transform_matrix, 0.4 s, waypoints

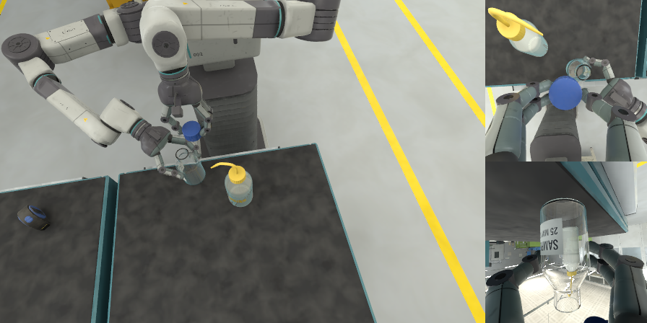R 580 -135 73, 59 69 -42, -76 65 0, 61, tips 0 -40 145, 12 37 146, -12 37 147. L 556 -93 210, 19 -2 -98, -11 -99 0, 39, tips 0 28 145, 12 -28 147, -12 -27 146. Camera 949 4 747, -46 3 -89, 15 99 -5
right matrix: -0.273 -0.762 0.587 0.580 -0.320 0.648 0.692 -0.135 -0.907 0.001 -0.421 0.073; gripper: 0.061; thumb: 0.000 -0.040 0.145; index: 0.012 0.037 0.146; middle: -0.012 0.037 0.147
left matrix: 0.976 -0.110 0.187 0.556 -0.108 -0.994 -0.017 -0.093 0.187 -0.004 -0.982 0.210; gripper: 0.039; thumb: 0.000 0.028 0.145; index: 0.012 -0.028 0.147; middle: -0.012 -0.027 0.146

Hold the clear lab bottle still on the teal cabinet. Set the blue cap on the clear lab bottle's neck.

right matrix: -0.275 -0.764 0.584 0.573 -0.323 0.646 0.692 -0.130 -0.905 0.002 -0.424 0.072; gripper: 0.046; thumb: 0.000 -0.007 0.136; index: 0.012 0.010 0.139; middle: -0.012 0.010 0.140
left matrix: 0.976 -0.110 0.189 0.554 -0.108 -0.994 -0.021 -0.126 0.190 0.000 -0.982 0.207; gripper: 0.024; thumb: 0.000 0.017 0.142; index: 0.012 -0.019 0.145; middle: -0.012 -0.020 0.144
